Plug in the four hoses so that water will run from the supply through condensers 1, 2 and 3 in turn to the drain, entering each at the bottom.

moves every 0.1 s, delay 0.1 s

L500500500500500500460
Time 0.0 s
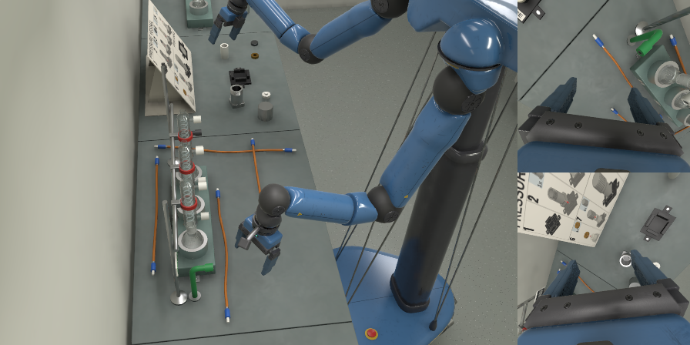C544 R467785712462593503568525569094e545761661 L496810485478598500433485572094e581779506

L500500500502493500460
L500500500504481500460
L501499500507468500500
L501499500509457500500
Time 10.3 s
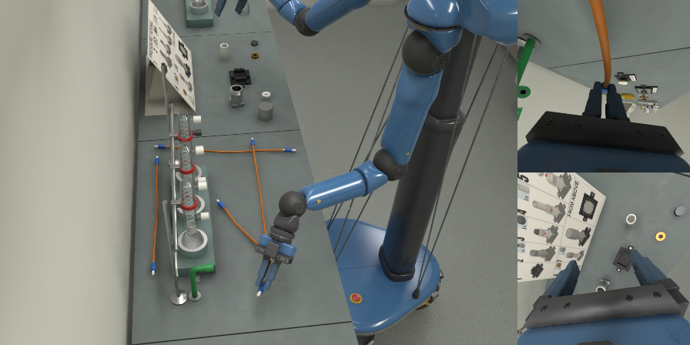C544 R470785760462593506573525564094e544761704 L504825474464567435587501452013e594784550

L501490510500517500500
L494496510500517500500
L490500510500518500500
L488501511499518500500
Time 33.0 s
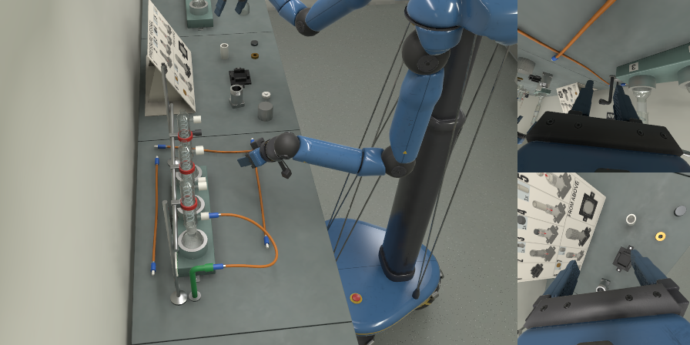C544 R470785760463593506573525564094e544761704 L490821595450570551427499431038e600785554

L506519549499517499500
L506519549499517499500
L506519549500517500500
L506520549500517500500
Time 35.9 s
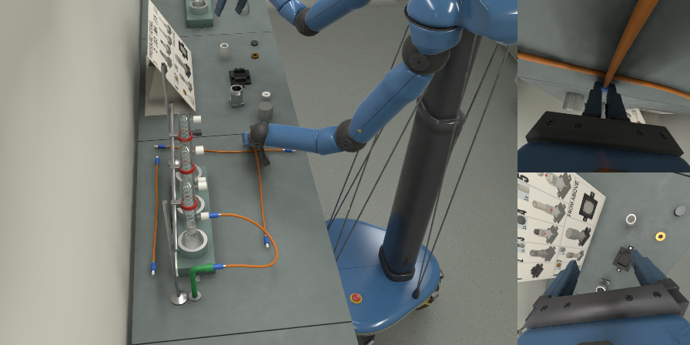C544 R470785760463593506573525564094e544761704 L495849647487573567402500481013e568777571

L500488498500496500500
L500476496501493500500
L501463491501488500500
L502455486501485500500
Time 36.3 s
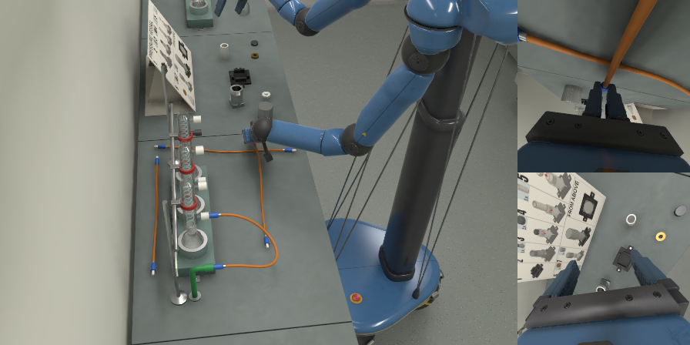C544 R470785760463593506573525564094e544761704 L495839644480573565405500470013e576780568

L503454481501483501500
L503456478501483501500
L503459476502483501500
L503462474502482500500
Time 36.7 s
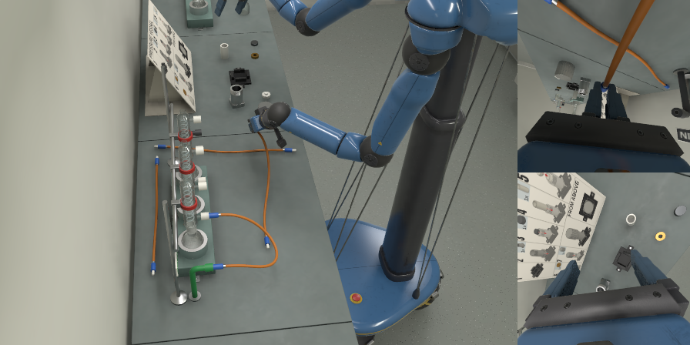C544 R470784760462593506573526564094e544761704 L497822636465572560414500449013e586783562

L502467470501482500500
L500472467500483501500
L499477464501483501500
L497483461501483501500
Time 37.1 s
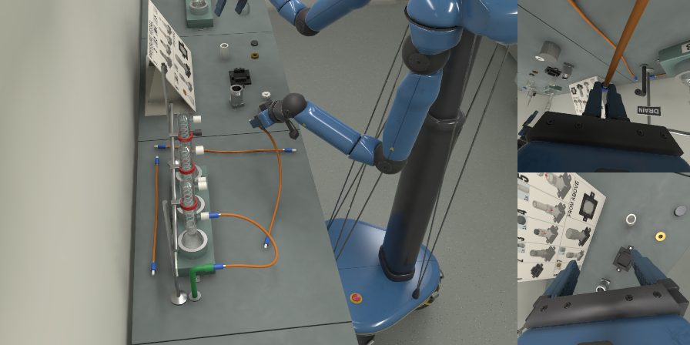C544 R470785760462593506573525564094e544761704 L497807620447570548433501426013e597784556

L494489458500482501500
L492493456500482501500
L491497454500483501500
L490501452500483501500
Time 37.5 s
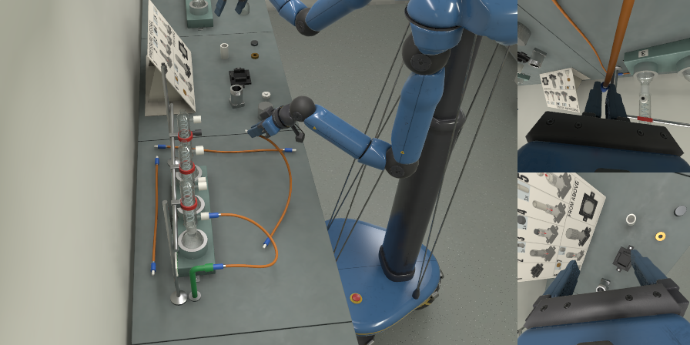C544 R470785760462593506573525564094e544761704 L494803601435569533455500411013e603785552

L489505449500482501500
L488507449500482501500
L486507451500483501500
L483507453500483501500
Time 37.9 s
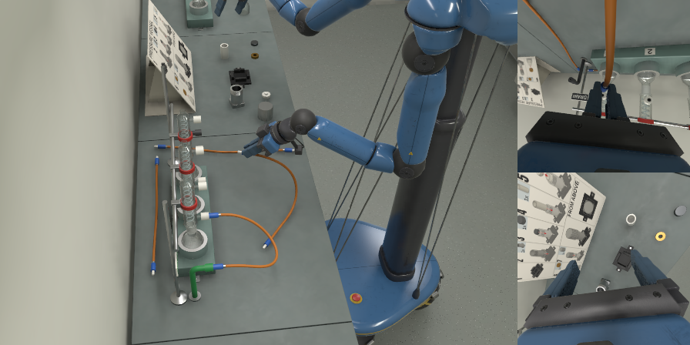C544 R470784760462593506573525564094e544761704 L490805581429568517477501403013e607784552

L480506456500482501500
L478505461499483501500
L478504470499486500500
L480502481500489500500
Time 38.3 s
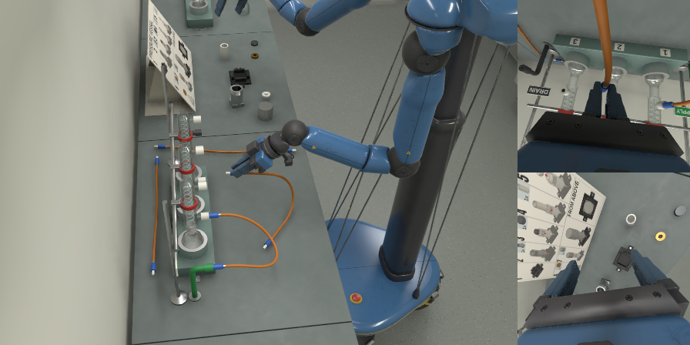C544 R470784760462593506573525564094e544761704 L481808563426567498503500400013e603785553

L486500490500493500500
L492500496499496500500
hold
L499500499
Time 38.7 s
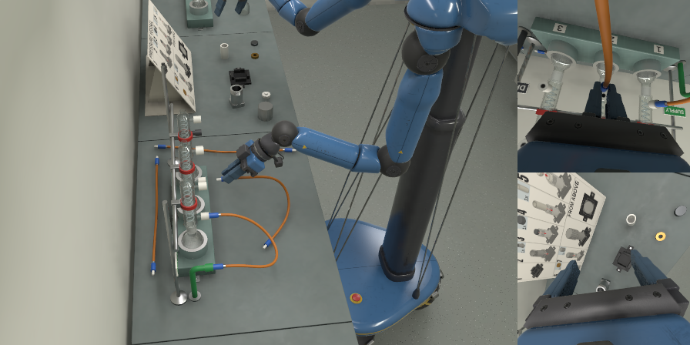C544 R470785760463593506573525564094e544761704 L475808558426567491512500401013e596784554

hold
hold
hold
L491496496500500501500
L483492492
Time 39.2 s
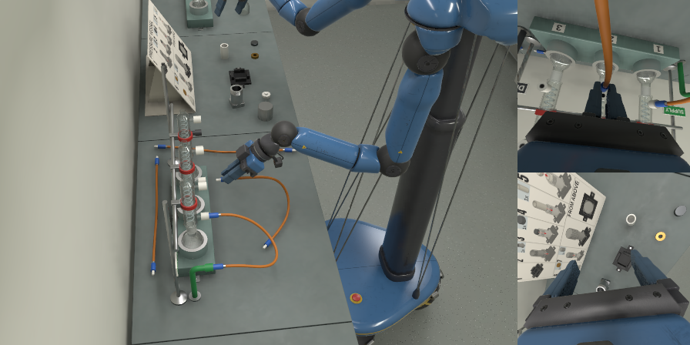C544 R470785760463593506573525564094e544761704 L475808558426567491512500401013e596784554

L482494493500500501500
L485498496
L487499498500500501500
L488499499500500502500
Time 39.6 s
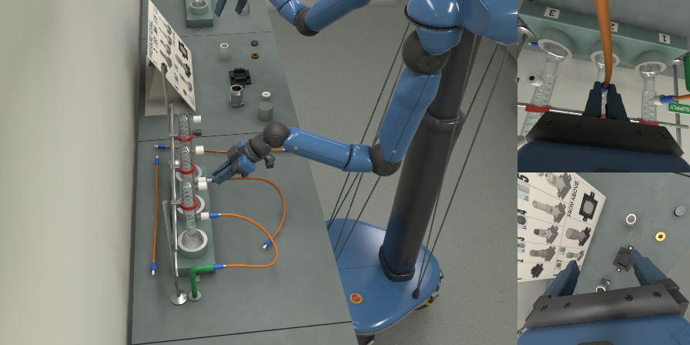C544 R470785760463593506573525564094e544761704 L468806556426566491512500401013e589784554

L487498498
L485498498500500503500
L482498497500500504500
L479498497
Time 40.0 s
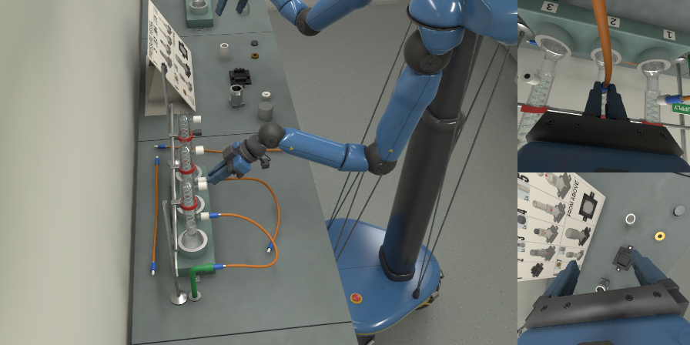C544 R471784760462592506572526564094e544761704 L465806555425566491512500401013e586783555

L482498497499499504500
L484498497
L493498498500500502500
L502498500500500500500
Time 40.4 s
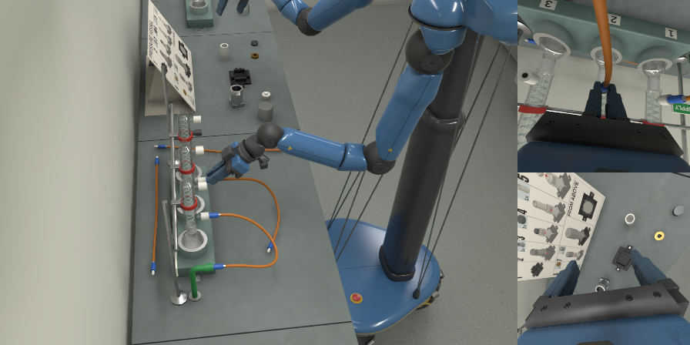C544 R472784760462592506572526564094e544761704 L464806555425566491513500401013e585783555

L503498500500500499500
hold
hold
hold
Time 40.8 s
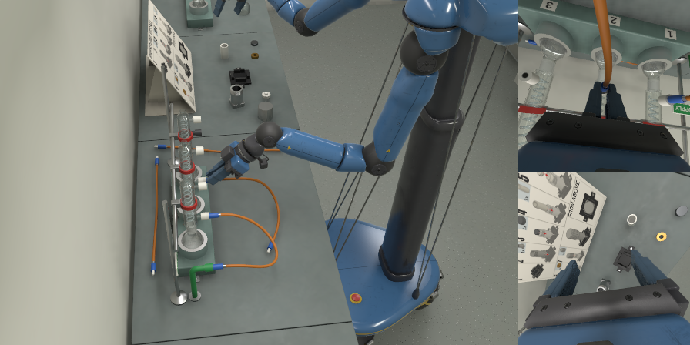C544 R470785760463593506573525564094e544761704 L464806555426567491512500401013e586783555

L502498500500500500525
hold
hold
hold
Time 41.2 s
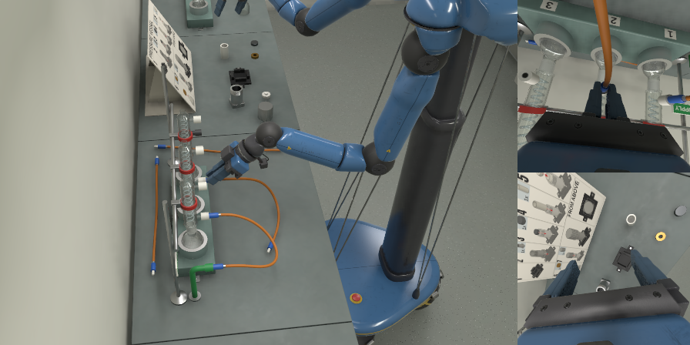C544 R470785760463593506573525564094e544761704 L464806555426567491512500401013e586783555

hold
hold
L501500500
L511496501500497500500
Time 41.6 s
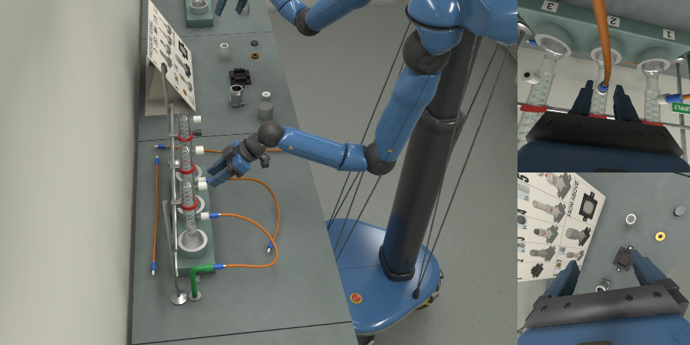C544 R470784760462592506573525564094e544761704 L465806555426567491513500401038e586783555

L524491501500493500500
L536491499500488500500
L543495495500484499500
L541503492501482499500
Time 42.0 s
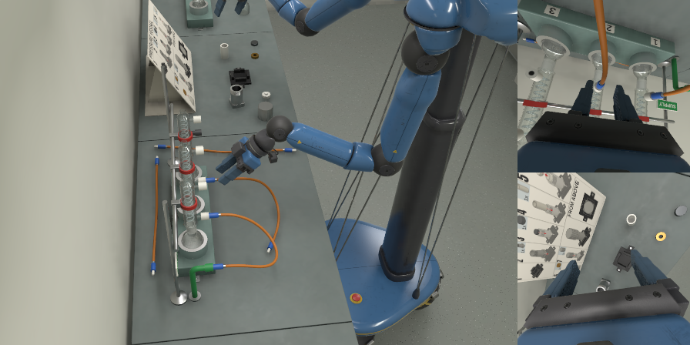C544 R470785760463593506573525564094e544761704 L477803555428567481526500403038e597784554

L536512489501481499500
L532521488501481498500
L529527488501482498500
L527531488500482499500
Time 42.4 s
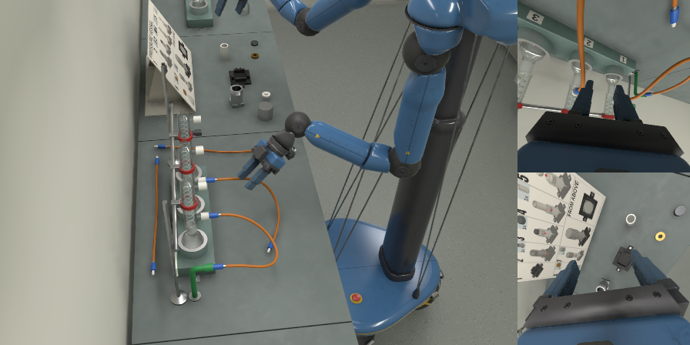C544 R470784760462593506573525564094e544761704 L493810550438569463552501415038e606784552

L527533487500482499500
L526533487501482499500
L525534486502482499500
L523534485501482499500
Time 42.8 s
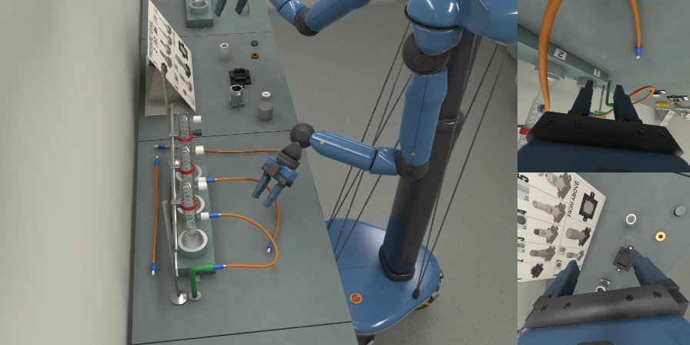C544 R470784760462593506573525564094e544761704 L505824544451570448574501433038e610784551

L519533485501482499500
L513528486501485499500
L507521488501489499500
L504513492501493499500
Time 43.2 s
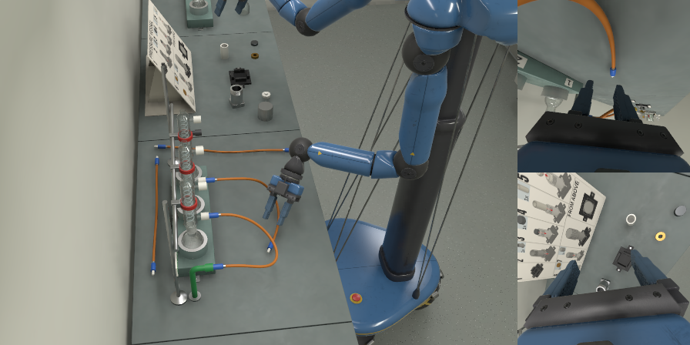C544 R470784760462593506573525564094e544761704 L511837539465571439587501451038e608784551

L502506496501496500500
L500503498
L500501499
L500500499
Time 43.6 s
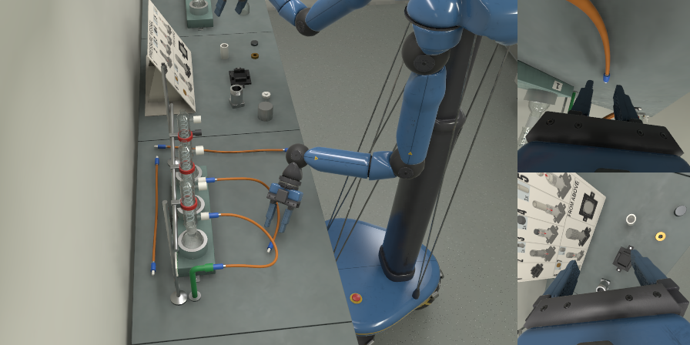C544 R470785760462593506573525564094e544761704 L512841536470572437590501457038e606784552

hold
hold
hold
L497511489500499499500
L494522480
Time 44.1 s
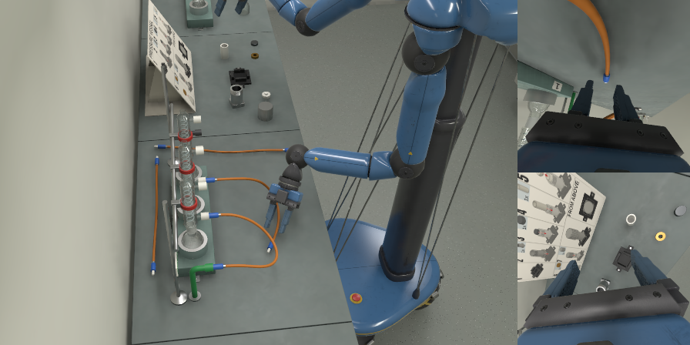C544 R470785760463593506573525564094e544761704 L512841536470572438590501457038e606784552

L494521481500500499500
L496513488
L498506495
hold
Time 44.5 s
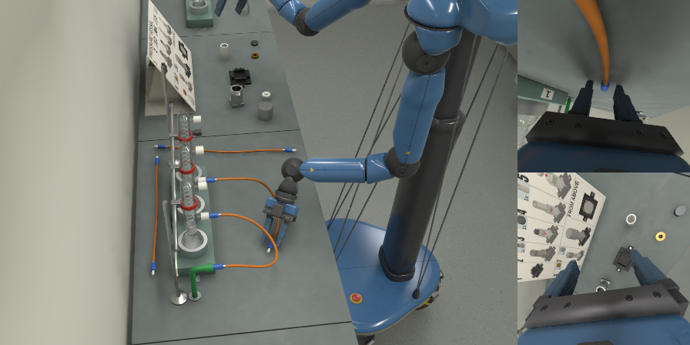C544 R470785760463593506573525564094e544761704 L510849528471572437591500458038e603785553

L501500500
hold
hold
hold
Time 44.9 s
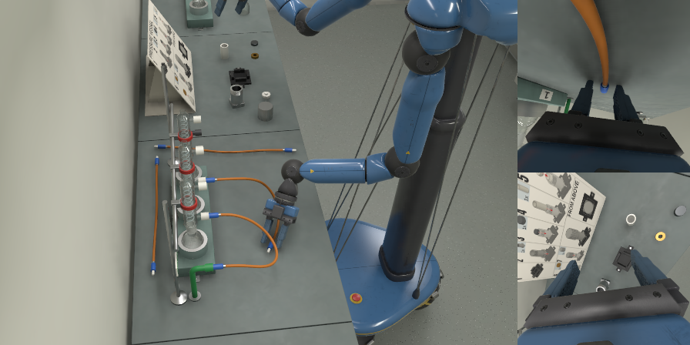C544 R470785760462593506573525564094e544761704 L510850528471572437591500458038e603785553

hold
L500500500
hold
hold
L500500500500500500462
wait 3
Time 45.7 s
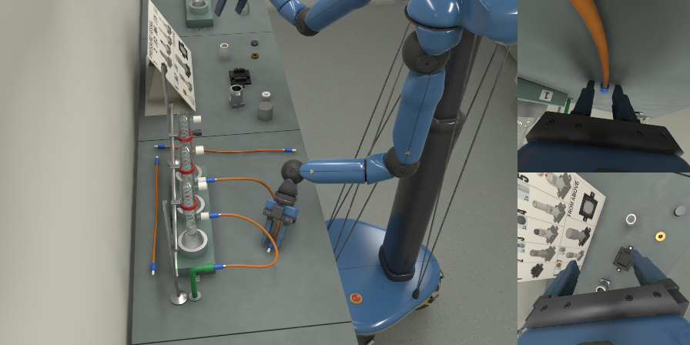C544 R470785760463593506573525564094e544761704 L510850528471572437591500458027e603785553

hold
hold
L500498500
L499488501500503500500
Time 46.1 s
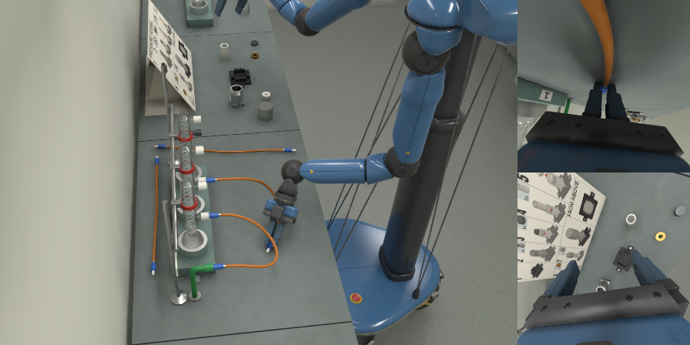C544 R470785760462593506573525564094e544761704 L510850528471572437591500458013e603785553

L497477502500506500500
L495466504500510500500
L493458507500513500500
L490456508500515500500
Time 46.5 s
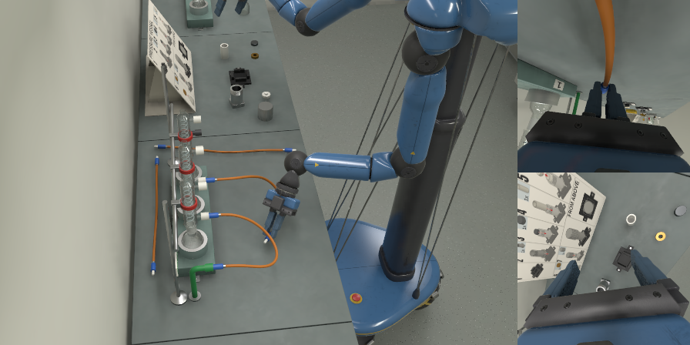C544 R470785760463593506573525564094e544761704 L508838530464573442585500447013e607784553

L488457508500516500500
L487457507500516500500
L487458505500516500500
L487458501500516499500
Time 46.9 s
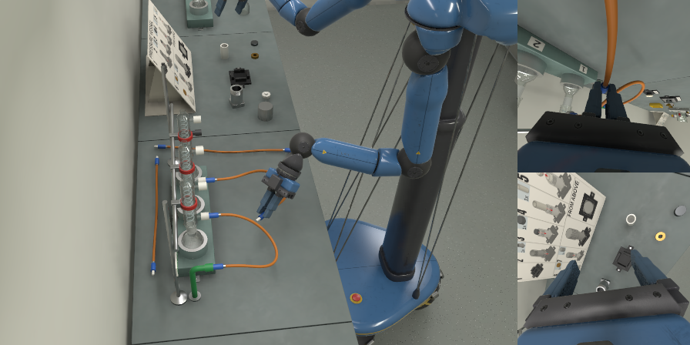C544 R470785760462593506573525564094e544761704 L503818533451573452570500428013e611784552

L486457497500516499500
L485457493500516500500
L485459491500516500500
L484459489500516500500
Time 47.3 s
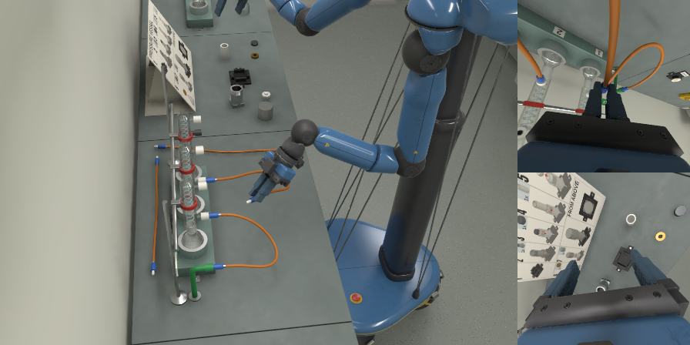C544 R470784760462593506573525564094e544761704 L496797531440574468547500412013e605784554

L483460488500516500500
L480464488500516499500
L477469489500515499500
L477478491500513500500
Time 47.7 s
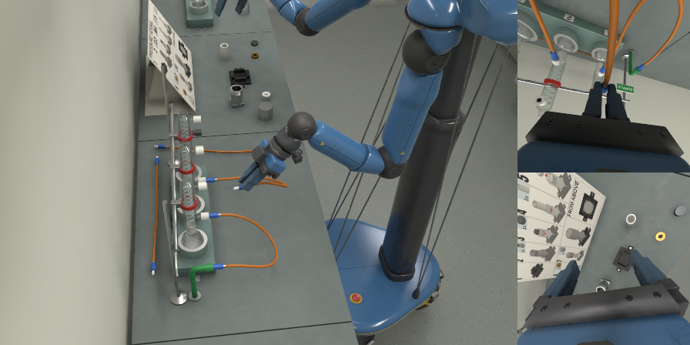C544 R470784760462593506573525564094e544761704 L487781526435574484524500403013e589784551

L480486494500510500500
L486493497500506500500
L492496499500503500500
L496498500
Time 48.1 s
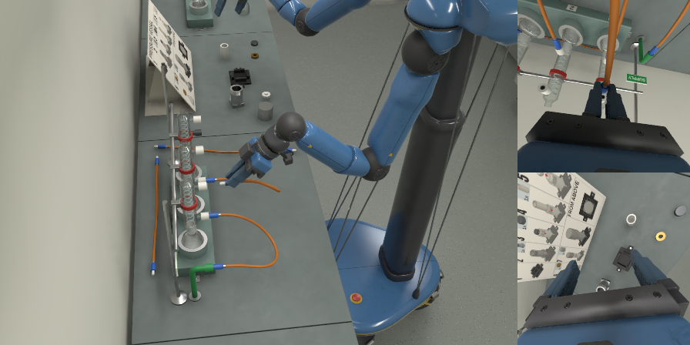C544 R470785760463593506573525564094e544761704 L480777524434574491514500401013e581782548

hold
hold
L500500500500501500500
hold
hold
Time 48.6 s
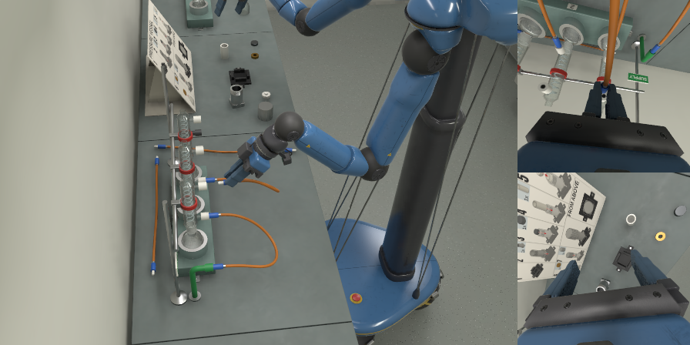C544 R470785760462593506573525564094e544761704 L480777524433574491513500401013e580782547

L491499495
L482499491
L481499493500499501500
L484500496
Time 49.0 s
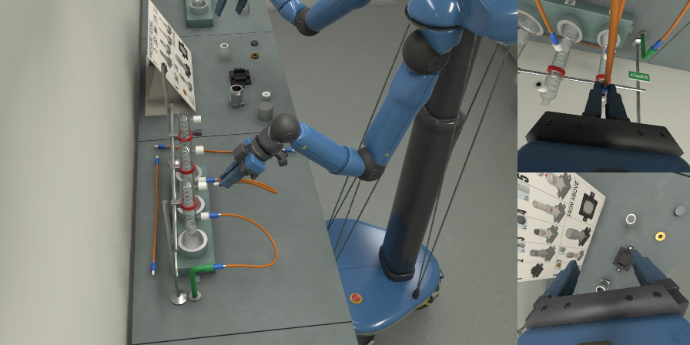C544 R470784760462593506573525564094e544761704 L476777522434574492512500401013e576781546

L487500498
L489499499500500501500
L486499498500500503500
L483499498
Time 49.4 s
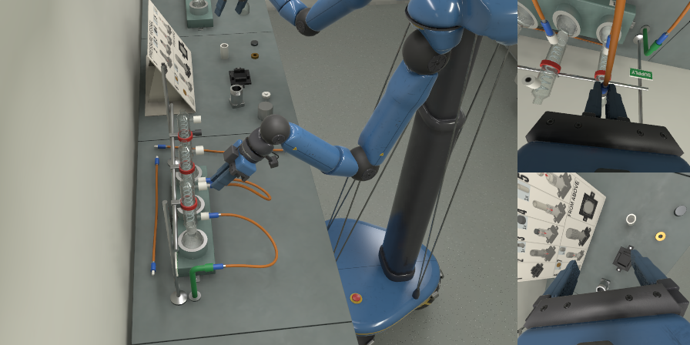C544 R471784760462592506572526564094e544761704 L470777521433574491513500401013e571779545

L481499497499500504500
L478499497499500505500
L479499497
L484499498
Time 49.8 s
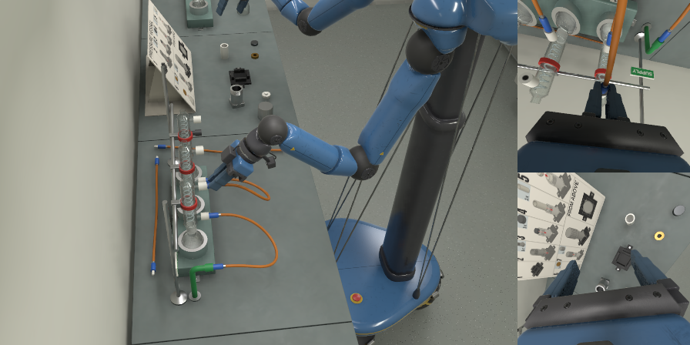C544 R472784760462592506572526564094e544761704 L469777521433574491513500401014e570779544

L493499499499500502500
L502499500500500500500
L503499501
hold
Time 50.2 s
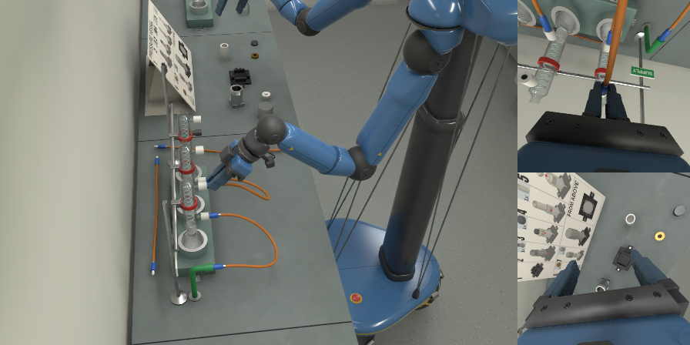C544 R470784760462592506573525564094e544761704 L468777521434574491513500401013e570779545

hold
hold
L501499501500501500525
hold
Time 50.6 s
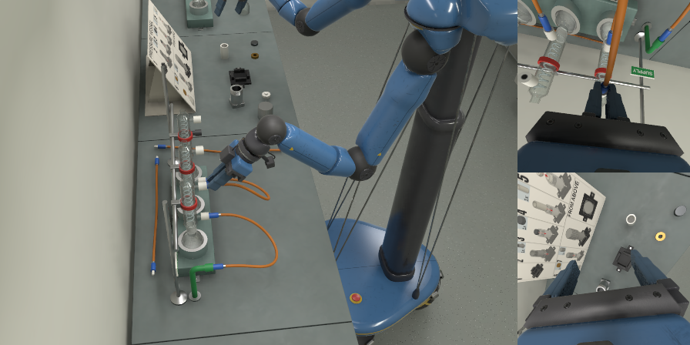C544 R470784760463593506573525564094e544761704 L469777521433574491513500401013e570779545

hold
hold
L502499501
hold
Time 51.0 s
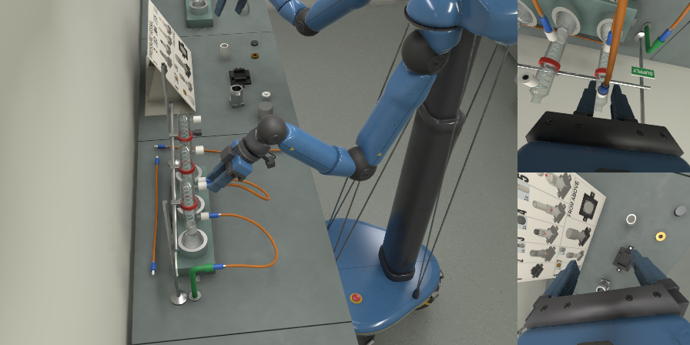C544 R470785760462593506573525564094e544761704 L469777521433574492513500401038e571779545

hold
hold
R500498500 L500498500
R500491500e500491500 L501491500e500491500
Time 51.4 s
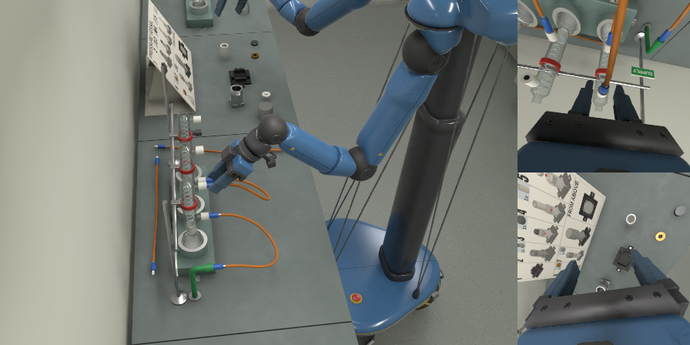C544 R470785760463593506573525564094e544761704 L469777521433574492513500401038e571779545

R500482500e500482500 L501482500e500482500
R501476500e500478500 L501477500e499478500
R501476500e500479501 L501477500e498479500
R500478500e500480501 L500478500e498480500
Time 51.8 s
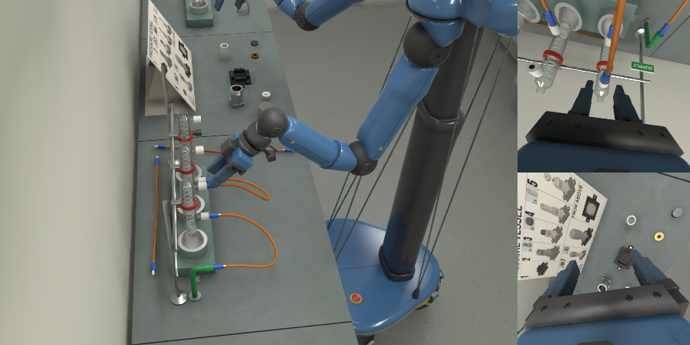C544 R470776760462592506573525564094e544752704 L469768521433574492513500401038e570770544

R500484500e501482499 L500484500e501481500
R500492500e501488499 L500492500e503487501
L500499500
hold
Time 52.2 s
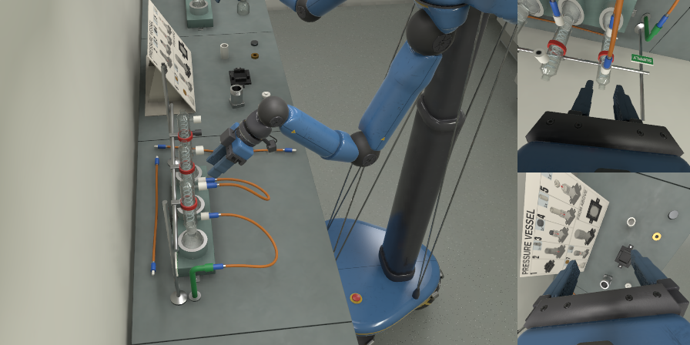C544 R470770760463593506573525564094e544747704 L469763521434574492513500401038e571765545

hold
hold
R501507490499501499460 L511496496500498500500
R502515478498502497460 L524493491500497500500
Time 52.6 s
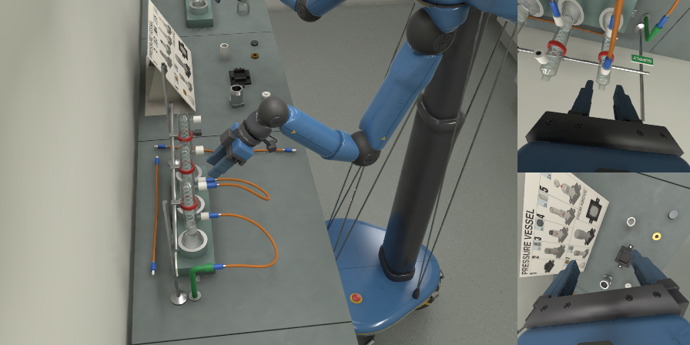C544 R470771760463593506573525564094e544747704 L469763521434574492513500401038e571765545

R503522467497502495460 L533492482500495500500
R503526459497503494500 L537490472500494501500
R504529456496503494500 L536489465500493501500
R504530455495501494460 L533489462500493501500
